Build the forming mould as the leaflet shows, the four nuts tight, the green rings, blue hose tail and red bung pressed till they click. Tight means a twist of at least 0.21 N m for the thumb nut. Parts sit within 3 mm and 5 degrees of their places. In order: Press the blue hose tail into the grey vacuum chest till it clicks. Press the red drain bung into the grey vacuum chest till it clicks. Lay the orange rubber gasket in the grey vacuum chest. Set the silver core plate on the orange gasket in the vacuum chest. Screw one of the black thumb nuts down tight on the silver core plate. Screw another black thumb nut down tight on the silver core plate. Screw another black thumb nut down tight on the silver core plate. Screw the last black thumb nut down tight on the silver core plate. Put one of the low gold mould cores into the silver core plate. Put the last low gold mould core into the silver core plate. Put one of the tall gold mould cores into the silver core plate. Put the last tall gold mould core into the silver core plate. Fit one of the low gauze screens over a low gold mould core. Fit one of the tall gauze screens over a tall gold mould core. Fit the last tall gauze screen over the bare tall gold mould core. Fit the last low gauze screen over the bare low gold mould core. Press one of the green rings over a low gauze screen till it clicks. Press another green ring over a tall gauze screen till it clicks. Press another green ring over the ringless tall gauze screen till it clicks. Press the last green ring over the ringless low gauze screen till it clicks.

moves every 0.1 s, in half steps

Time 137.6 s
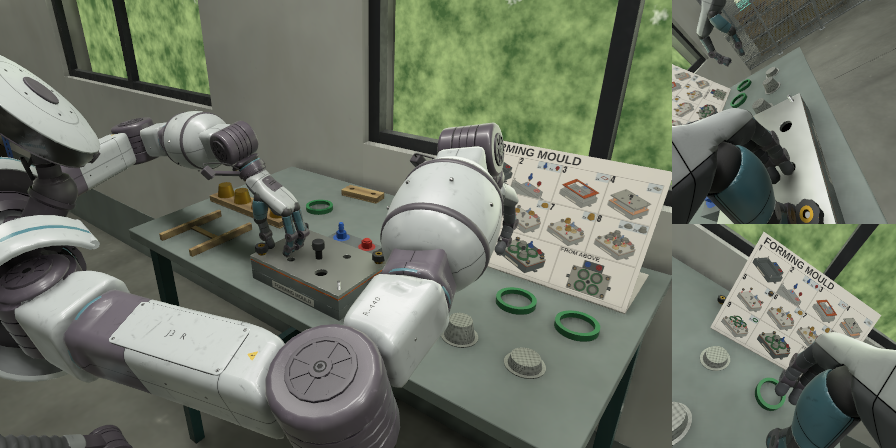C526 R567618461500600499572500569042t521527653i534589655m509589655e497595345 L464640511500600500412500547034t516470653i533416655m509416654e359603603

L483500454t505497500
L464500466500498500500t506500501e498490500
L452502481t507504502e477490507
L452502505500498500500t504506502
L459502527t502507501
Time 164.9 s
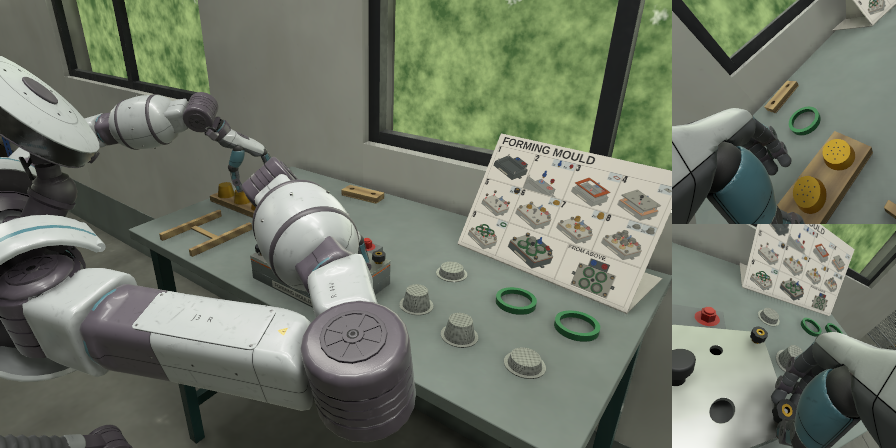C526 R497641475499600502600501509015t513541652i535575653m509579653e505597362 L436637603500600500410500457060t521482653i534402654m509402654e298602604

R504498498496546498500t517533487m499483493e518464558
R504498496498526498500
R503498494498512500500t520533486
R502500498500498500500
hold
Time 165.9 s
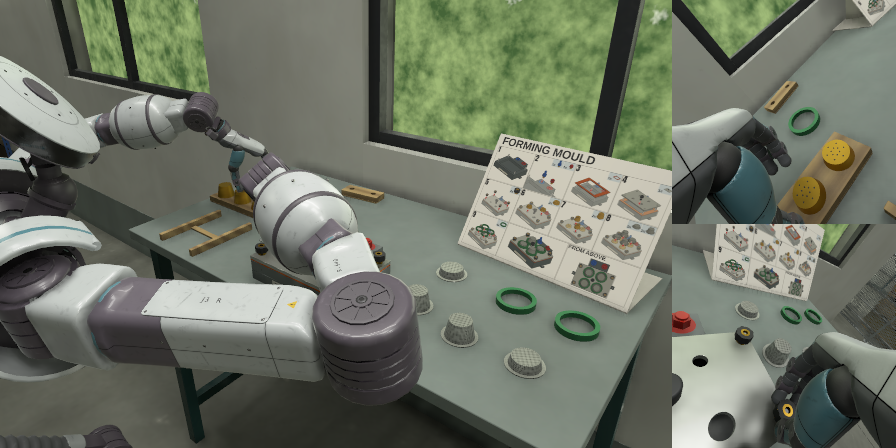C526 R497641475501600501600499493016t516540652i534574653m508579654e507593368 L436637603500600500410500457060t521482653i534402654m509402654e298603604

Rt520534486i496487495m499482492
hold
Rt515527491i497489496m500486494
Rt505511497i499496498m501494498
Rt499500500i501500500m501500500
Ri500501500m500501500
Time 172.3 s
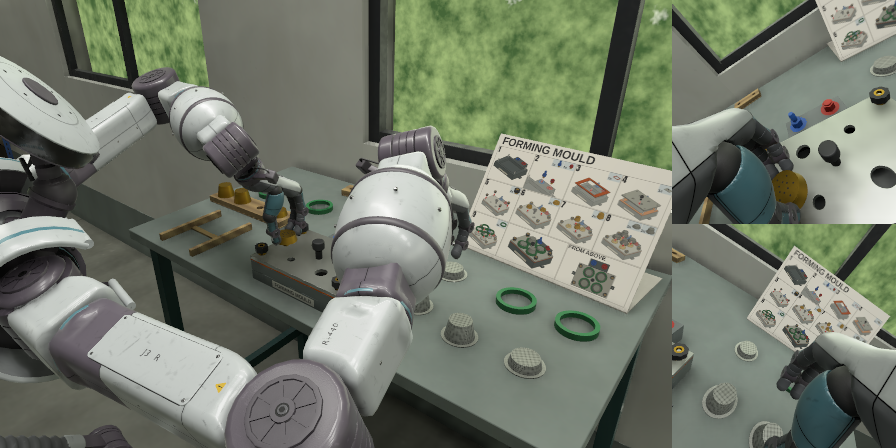C526 R544618457500600500572500569060t521518653i534598654m509598654e490595334 L468632510500600501446501416038t521471653i534413654m509412654e387568584

L515522454498494500500e542464457
L509518473498496500500e527488475
L503510488500498500500e513502493
L500506496
R500500500
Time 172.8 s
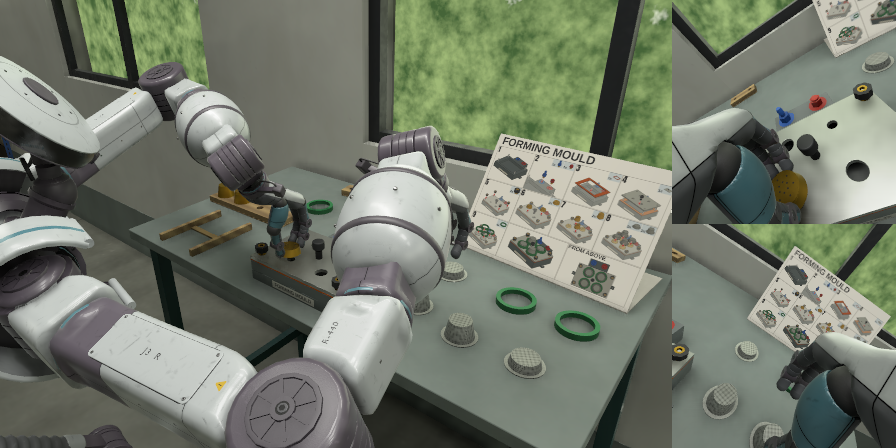C526 R544618457500600500572500569060t521518653i534598654m509598654e490595334 L469635505500600501448500415038t521471653i534413654m509412654e394564578

hold
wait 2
L502498500502500500500
L504500500506500499500
L504502500506500499500
L502506500504500500500
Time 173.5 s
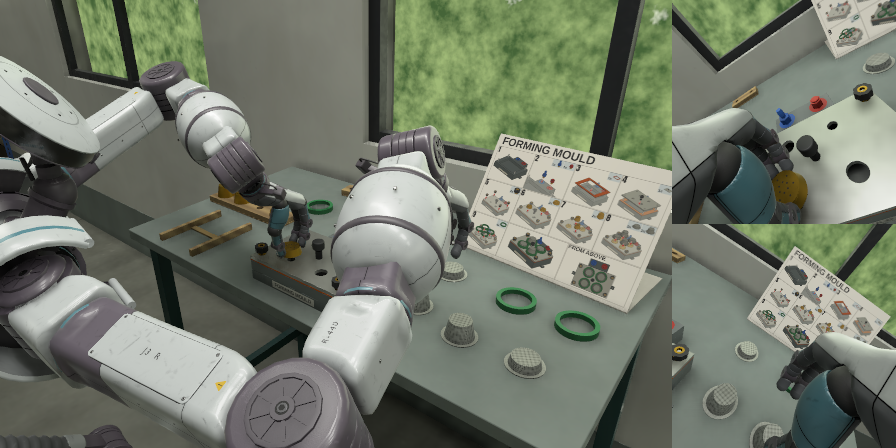C526 R544618457500600500572500569060t521518653i534598654m509598654e490595334 L470635505500600503448503415038t521471653i534413654m509412654e395564577

L500506500
L500508500
L500508500
L500510500
L500508500
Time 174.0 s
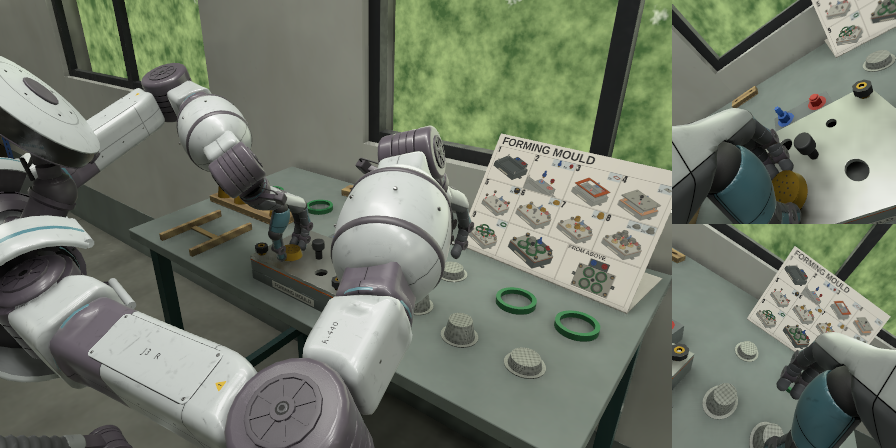C526 R544618457500600500572500569060t521518653i534598654m509598654e490595334 L470638506500600504448503415038t521471653i534413654m509412654e396565577

L500508500
L500508500
L500510498
L500508500
hold
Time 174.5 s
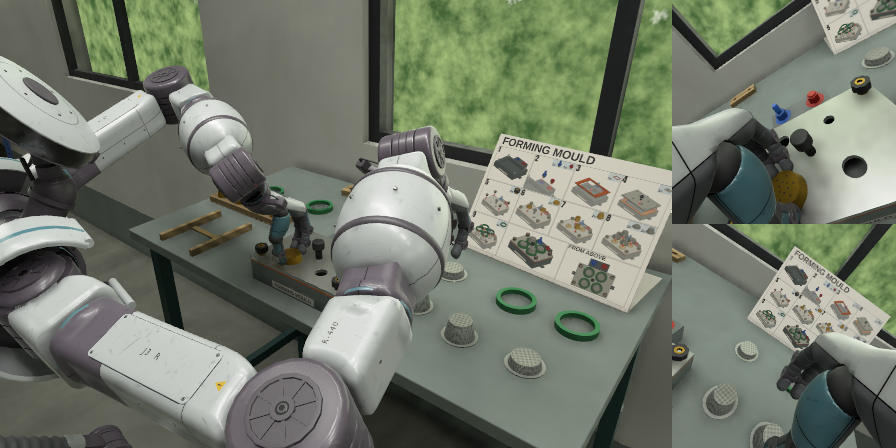C526 R544618457500600500572500569060t521518653i534598654m509598654e490595334 L470640505500600504448503415038t521471653i534413654m509412654e396566577

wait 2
Lt502482496i499509499m500509498
Lt500499500i500501500m500501500
Lt500501500i500499500m500499500
hold
L500502498t500500499i500499500m500499500
Li500499500m500499500
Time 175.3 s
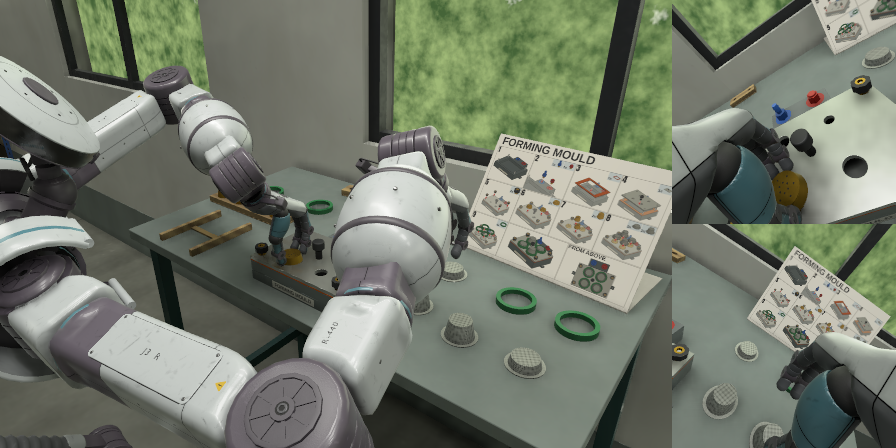C526 R544618457500600500572500569060t521518653i534598654m509598654e490595334 L470640505500600504448503415043t521474653i534411654m509410654e396566577

Lt500504500i500496500m500495500
Li499495499
Li500497500
Lt500502500i499500500m500501500
Lt501502500i500502500
Lm500502500
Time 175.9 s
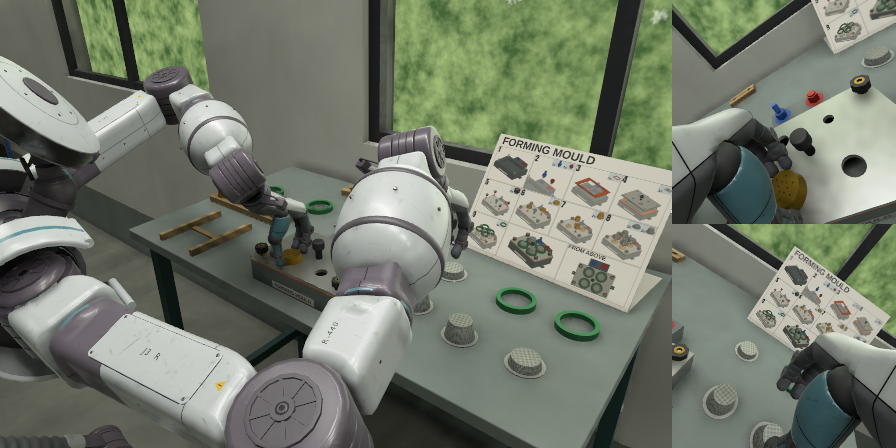C526 R544618457500600500572500569060t521518653i534598654m509598654e490595334 L470640505500600504448503415051t521478653i534407654m509407654e397566577

R493500511
R481502528500498500500
R462504556498496500500 L500488502t500499500
R445508583498496500500 L500466502i500499500
R431508602500494498500e537478564 L495448509t500503500i500495500m500496500e480472502
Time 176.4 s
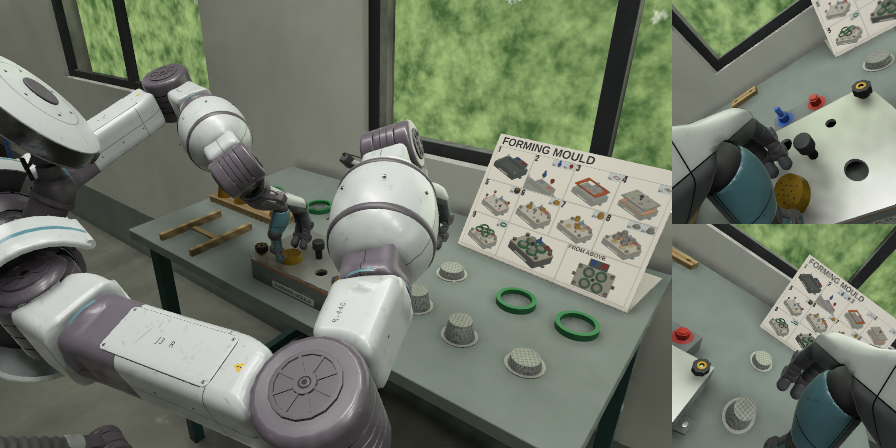C526 R535619470499600500571501571060t521518653i534598654m509598654e494594341 L470636505500600504448503415050t521478653i534407654m509407654e396565577

R425508609500494500500e540474572 L490444519500502500500e465468512
R424508611500492500500e541476582 L475450547500504500500e439478533
R422510613500492500500e540480590 L460462579500508500500e406492559
R422512615500490500500e539480594 L447476606498510498500m500499500e374508576
R422510615500490500500e535480601 L439484619498510498500e358520578
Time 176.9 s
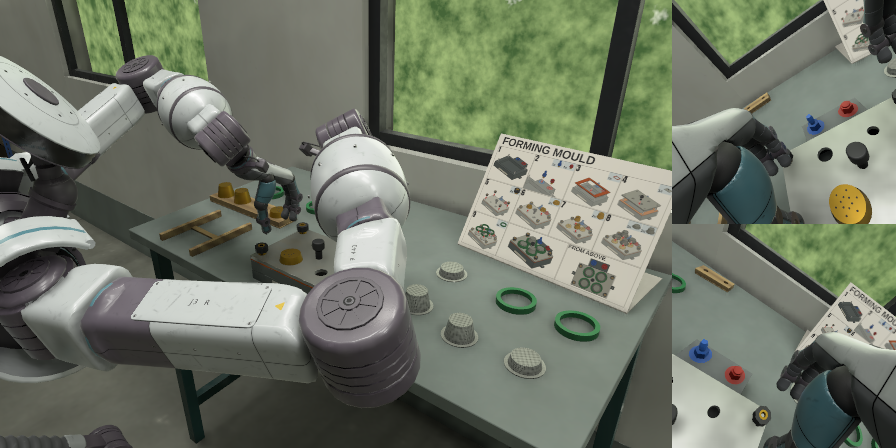C526 R515622498500600499565501576060t521518653i534598654m509598654e504588362 L461626523501600503443503418058t521481653i534403654m509403654e377561587

R424510613502490500500e532480605 L437488624498512500500e351530571
R424512611502490500500e526482610 L437492622500514500500e346536561
R426514611500488500500e523484614 L437496622500514500500e343544551
R424514611500488500500e517486619 L437498622500516500500e338548542
R424512613502488500500e511488620 L437498624500518500500e340550528
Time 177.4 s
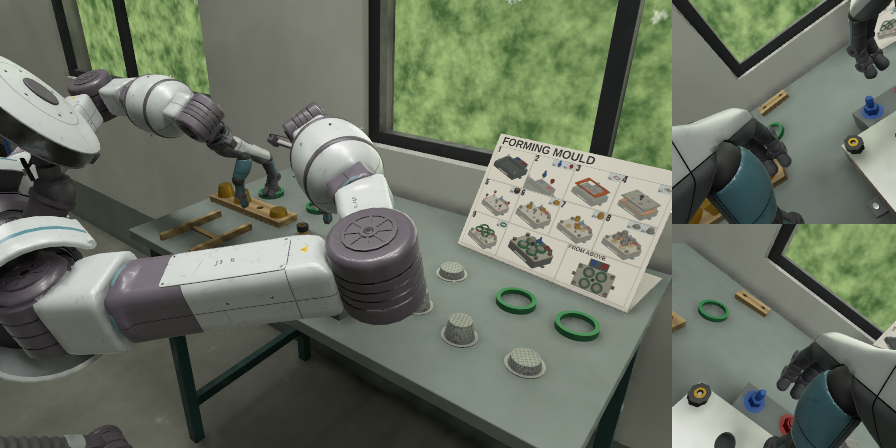C526 R496625527500600499558501582060t521518653i534598654m509598654e510583391 L445624554500600503433502426058t521481653i534403654m509403654e337571602

R424514611502488500500e505490620 L437500622500518500500e343554517
R426516611500490500500e499492623 L437502622498518498500e350556504
R426516611500490500500e493494623 L439504621498518498500e357556496
R424518611502490500500e485498622 L437506622500518500500e368552488
R424520611502490500500e477500621 L437508622500516500500e383550483
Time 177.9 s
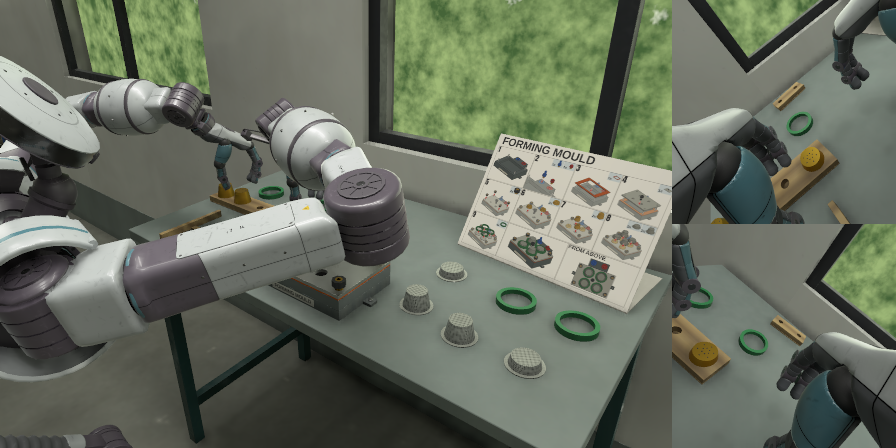C526 R476629556500600499550501587060t521518653i534598654m509598654e509581423 L429625585500600501421501438058t521481653i534403654m509403654e300585602

R426520611502492500500e475500621 L437506622500516498500e395542475
R425522609502494500500e469506620 L437510622500514498500
R431526602502494500500e466508608 L437512622500512500500
R439528589502494500500e466514594 L439516619500512500500
R455528567e472514572 L444520611500510500500
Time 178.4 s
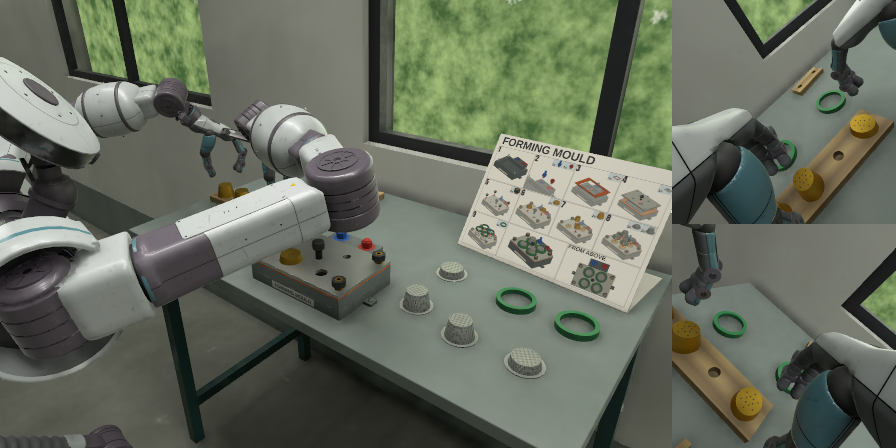C526 R459635581500600499545501589060t521518653i534598654m509598654e501582453 L413629615500600500414500449058t521481653i534403654m509403654e278594596

R473526543502498500500e481514546 L450524596500508500500
R486520522 L461524571502506500500
L475526545
L488520523502502500500
R502498500
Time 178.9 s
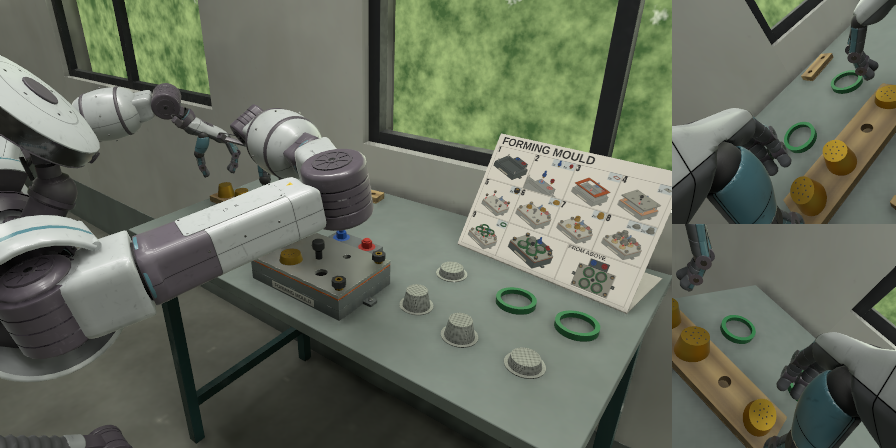C526 R456639586500600500544500590060t521518653i534598654m509598654e498585459 L406634629500600500412500452058t521481653i534403654m509403654e271598593

L498502502
L500500500
hold
R498508502
R495520511
R494532515
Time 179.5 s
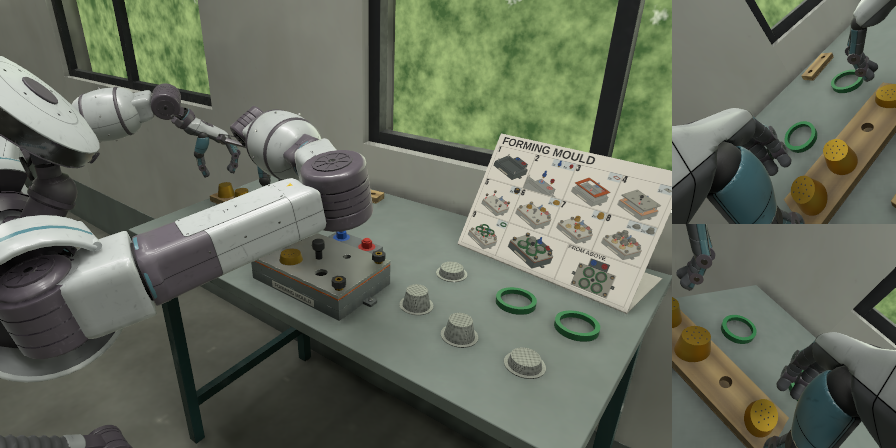C526 R455640586500600500544500590060t521518653i534598654m509598654e498586460 L406634629500600500412500452058t521481653i534403654m509403654e271598593

R494536517
R495536513
R497536506e499512506
R498534502
R500528500
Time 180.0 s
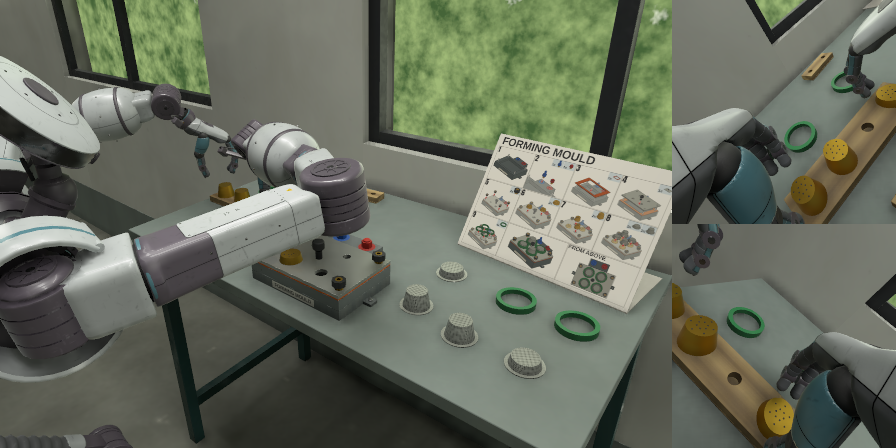C526 R454650589500600499544500590060t521518653i534598654m509598654e497590463 L406634629500600500412500452058t521481653i534403654m509403654e271598593

R500518500
hold
hold
hold
Rt500505500i500497500m500497500
Rt500508500i500493500m500493500
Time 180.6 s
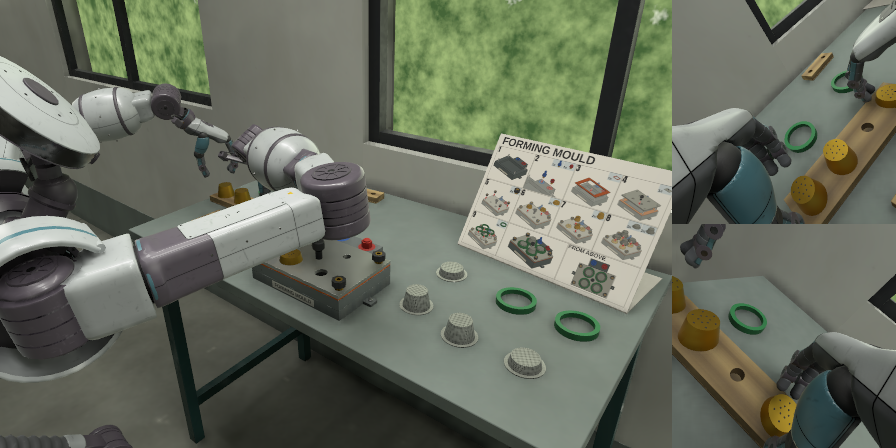C526 R454652589500600500544500590058t521519653i534597654m509597654e497592463 L406634629500600500412500452058t521481653i534403654m509403654e271598593

Rt500511500i500490500m500490500
Rt500511500i500489500m500490500
Rt500501500i500489500m500490500
Rt501504499i499498499m500498499
R500502500500498500500t502520495i498493498m500493497
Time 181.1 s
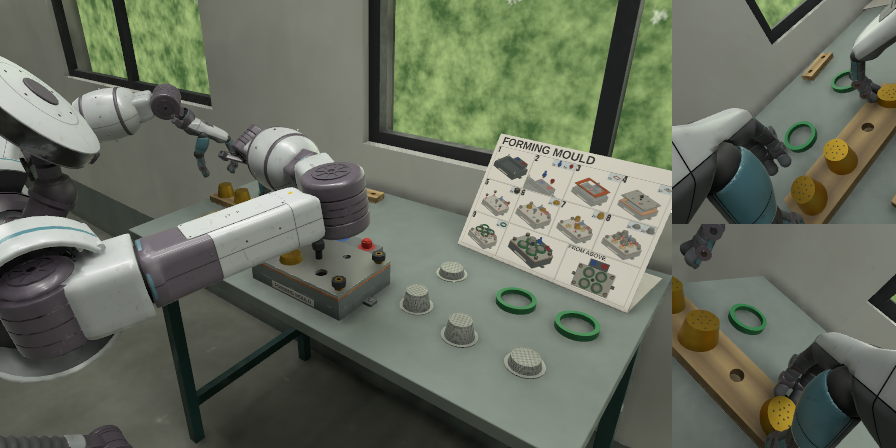C526 R454652589500600500544500590042t521524653i534586655m509587655e497591463 L406634629500600500412500452058t521481653i534403654m509403654e271598593

Rt504536490i498489496m499489495
R500500500t504537489i498485496m499485495
Rt503537489i498482496m499482494
Ri498481495m500481493
hold
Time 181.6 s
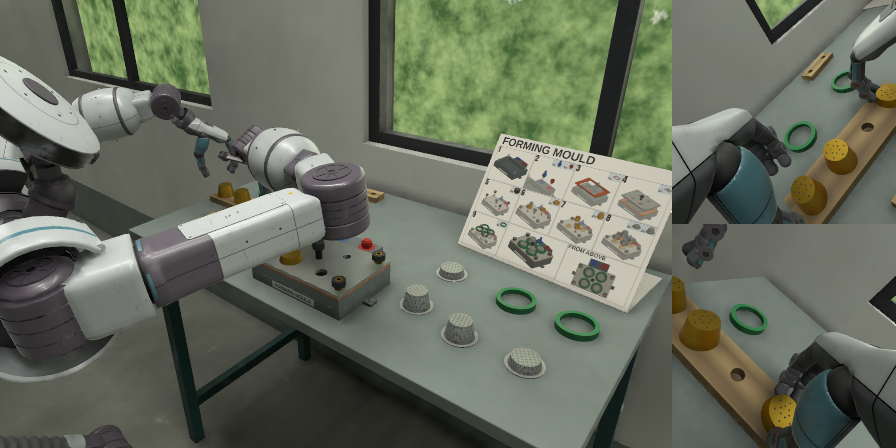C526 R454652589500600500544500590039t521529653i534587654m508589655e498592463 L406634629500600500412500452058t521481653i534403654m509403654e271598593

hold
R500494500
R500486500
R500476500
R500468500
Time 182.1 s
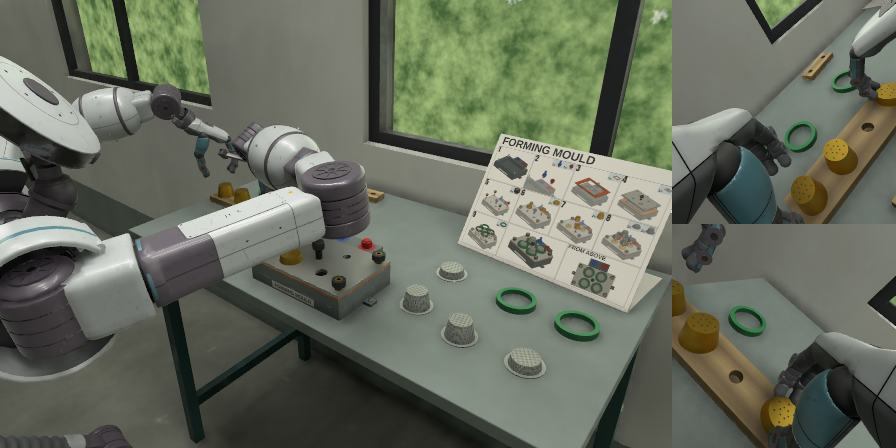C526 R454650589500600500544500590037t521530653i535586654m509588654e497591463 L406634629500600500412500452058t521481653i534403654m509403654e271598593

R500456500
R500444498e497466494
R507436487e502462484
R517432470e510464467
R534436442e525472439
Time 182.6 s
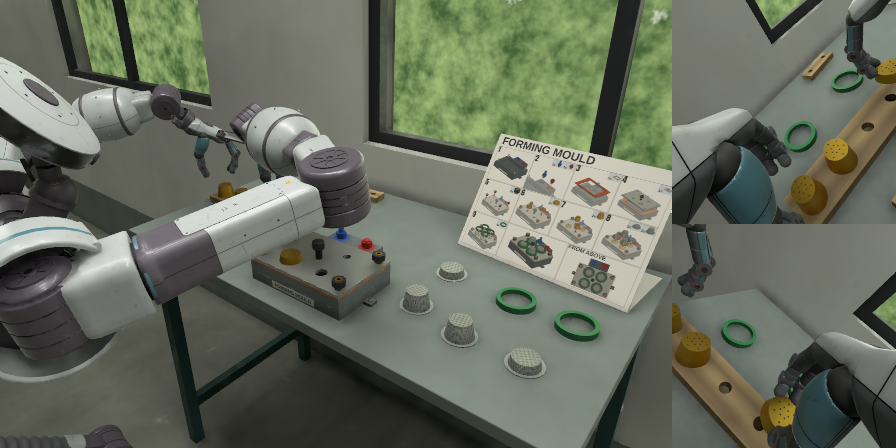C526 R456636586500600500544500590036t521530653i535586654m509588654e498584459 L406635629500600500412500452058t521481653i534403654m509403654e271598593

R549434418500498500500e533468412
R559446399e539480393
R563446393e536484385
R564456390498496502500e533494380
R564462390t505535488e528498374
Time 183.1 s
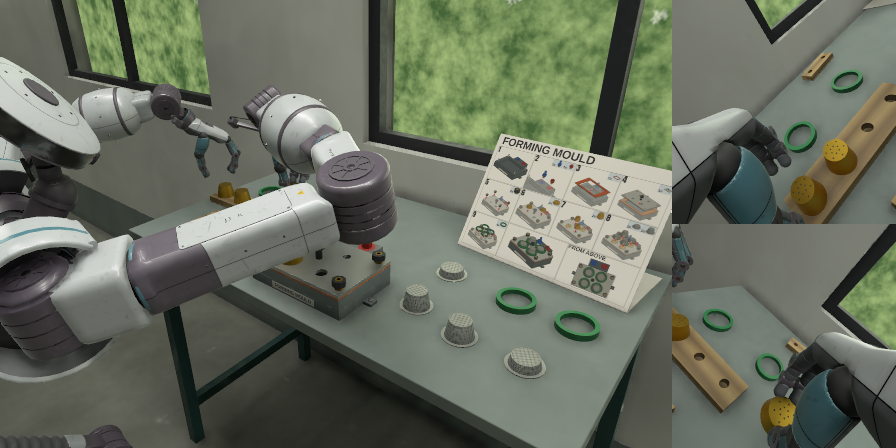C526 R470622562500600500542499591036t521530653i535586654m509588654e507579433 L406635629500600500412500452058t521481653i534403654m509403654e271598593

R566466388498496500500e522502373
R566476384498496500500e516508371
R566482384498496500500e510512370
R566488386e504516371
R568502386498498500500e498526371
